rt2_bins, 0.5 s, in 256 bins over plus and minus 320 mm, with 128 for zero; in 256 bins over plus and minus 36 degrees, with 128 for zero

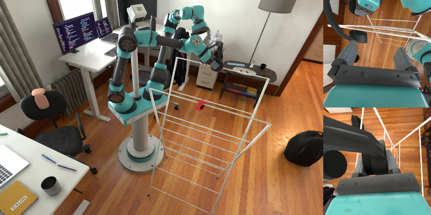R 541 224 1341, 66 48 -58, 59 -81 1, 42. L 346 295 1415, 64 -30 -71, -75 -45 -49, 94. Camera 1086 -698 1860, -56 50 -66, 64 77 4

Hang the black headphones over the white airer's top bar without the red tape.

0 128 130 114 129 129 128 168 128 128 128 128 128 128 0
